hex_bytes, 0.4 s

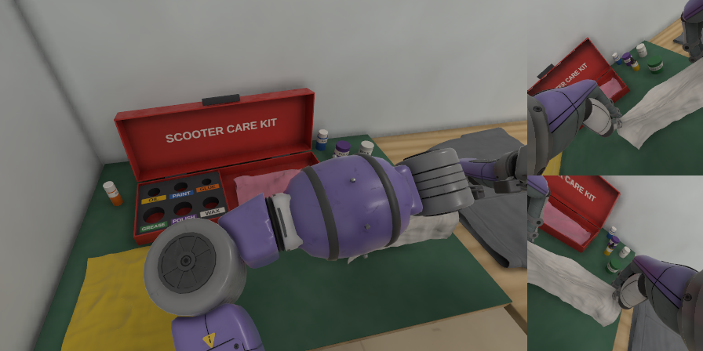R 381 416 368, 0 100 -1, -21 1 98, 0, tips 12 50 120, 22 54 125, 8 59 128, -12 49 122. L 196 415 330, 0 100 -1, 20 -1 -98, 0, tips 16 -40 123, 22 -51 126, 3 -49 122, -13 -47 122. Base. Camera 550, 0 68 73, 100 0 0

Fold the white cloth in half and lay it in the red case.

A2F94677D7EB7FF7BCFFF8008008008008008008008008008008008005D86EE7828008067C5FFF800800800800800800800800800800800800800800800
